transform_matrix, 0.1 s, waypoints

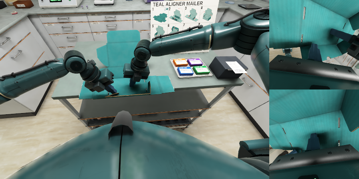R 471 -24 895, 8 23 -97, 3 -97 -23, 0. L 416 64 915, 3 -47 -88, -2 -88 47, 0. Base. Head -5 52. Camera 102 -7 1321, 62 -5 -79, -9 -100 0
right matrix: 0.997 0.029 0.079 0.471 0.010 -0.974 0.228 -0.024 0.083 -0.226 -0.971 0.895; gripper: 0.000
left matrix: 0.999 -0.021 0.034 0.416 -0.003 -0.882 -0.471 0.064 0.040 0.470 -0.882 0.915; gripper: 0.000
base: 0.000 0.000 0.000
head: -0.089 0.907

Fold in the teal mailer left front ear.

right matrix: 0.997 0.030 0.076 0.471 0.012 -0.974 0.226 -0.026 0.080 -0.224 -0.971 0.881
left matrix: 0.999 -0.020 0.031 0.418 -0.003 -0.882 -0.471 0.064 0.037 0.470 -0.882 0.914
head: -0.074 0.901
